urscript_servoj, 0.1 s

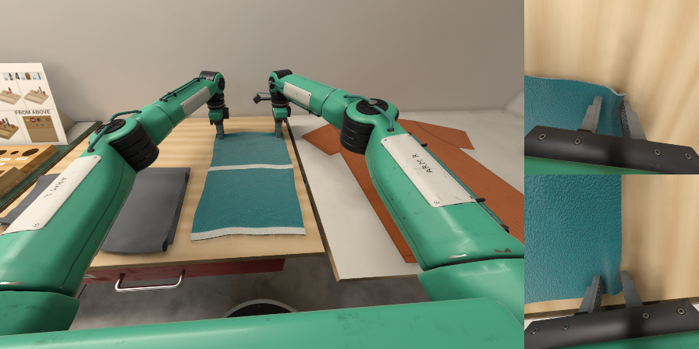R joints 95 4 -102 31 -76 90 -65, 805 -117 164, -5 0 -100, 100 1 -5, 28. L joints 89 7 -82 33 84 -96 -64, 805 132 165, -5 0 -100, 100 -1 -5, 30. Torso joints 446. Base. Camera 136 -5 588, 70 -4 -71, -6 -100 0
servoj([1.6530, 0.0751, -1.7828, 0.5392, -1.3334, 1.5767, -1.1279]) # right
rq_move(190) # right
servoj([1.5618, 0.1161, -1.4369, 0.5766, 1.4707, -1.6728, -1.1220]) # left
rq_move(186) # left
set_torso([0.446])
set_base([0.000, 0.000, 0.0000])

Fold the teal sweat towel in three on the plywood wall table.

servoj([1.6539, 0.0945, -1.7834, 0.5807, -1.3341, 1.5694, -1.1069]) # right
rq_move(193) # right
servoj([1.5561, 0.1385, -1.4346, 0.6249, 1.4695, -1.6705, -1.0966]) # left
rq_move(189) # left
set_base([0.000, 0.000, -0.0002])
